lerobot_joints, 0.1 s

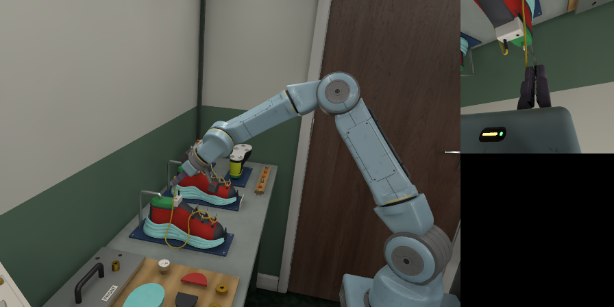R joints 36 34 32 96 -35 18 13, 695 -127 217, 66 0 -76, 7 100 7, 4. Torso joints 505. Camera 367 722 630, 19 -92 -33, -97 -22 7
{"j1.pos": 35.7, "j2.pos": 34.4, "j3.pos": 32.2, "j4.pos": 95.7, "j5.pos": -35.3, "j6.pos": 17.8, "j7.pos": 13.4, "grip.pos": 6, "t1.pos": 505.4}

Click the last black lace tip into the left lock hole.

{"j1.pos": 37.3, "j2.pos": 36.9, "j3.pos": 32.8, "j4.pos": 95.0, "j5.pos": -37.9, "j6.pos": 18.1, "j7.pos": 8.1, "grip.pos": 0, "t1.pos": 505.4}
